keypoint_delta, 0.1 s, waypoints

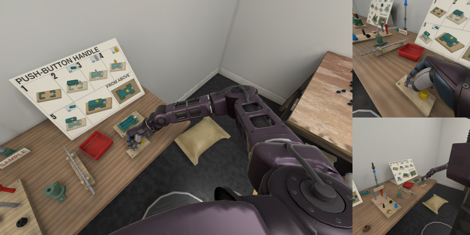R -182 550 232, -22 83 -52, -92 -1 38, 0, tips 13 30 105, 13 47 106, 5 37 55, -8 34 50, -18 34 45. Base. Head -18 55. Camera 1349, 0 82 57, 100 0 0

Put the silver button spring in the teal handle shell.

R500485502499500500499501500t501509497i501490497m500501499r500500500l500501499 B500500500 E501500
